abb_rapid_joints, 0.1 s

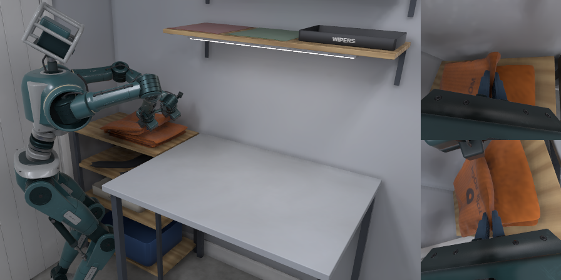R joints 110 24 -130 113 -124 7 -82, 435 48 899, 22 73 -65, 42 -67 -61, 8. L joints 96 0 -123 60 71 -97 78, 601 152 899, 30 73 -61, 42 -68 -61, 7. Torso joints 344. Base. Camera -131 -1750 1601, 42 82 -38, 89 -45 2
T_ROB_R: MoveAbsJ [110.0,24.3,-129.9,112.6,-124.3,7.4,-81.7], vmax, fine, tool0;
T_ROB_R: g_MoveTo 7.9;
T_ROB_L: MoveAbsJ [96.4,-0.4,-123.0,60.0,70.9,-96.9,78.0], vmax, fine, tool0;
T_ROB_L: g_MoveTo 7.4;
Set_torso [344.0];
Set_base [0.0,0.0,0.0];

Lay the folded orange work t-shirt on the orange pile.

T_ROB_R: MoveAbsJ [109.2,24.9,-131.4,111.7,-124.9,6.2,-82.8], vmax, fine, tool0;
T_ROB_R: g_MoveTo 4.8;
T_ROB_L: MoveAbsJ [94.5,-2.6,-123.1,56.4,70.0,-95.9,77.6], vmax, fine, tool0;
T_ROB_L: g_MoveTo 4.3;
